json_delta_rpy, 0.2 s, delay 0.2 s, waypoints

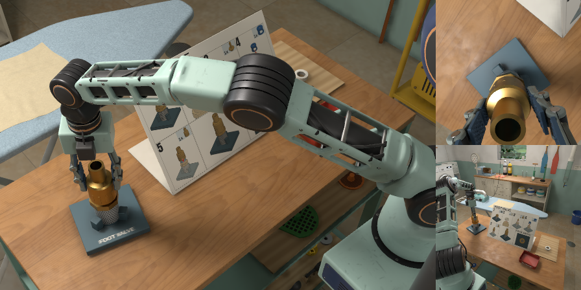R 532 391 155, 1 0 -100, -57 -82 0, 58. Base. Camera -191 638 1097, 52 -41 -75, -61 -79 1

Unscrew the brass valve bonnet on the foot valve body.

{"arm": {"position": {"x": 1.7, "y": -0.5, "z": -0.3}, "rotation": {"roll": -0.3, "pitch": 0.4, "yaw": 27.5}, "grip": 0.35}, "base": {"forward": -0.2, "left": 0.4, "turn_left": 0.0}}
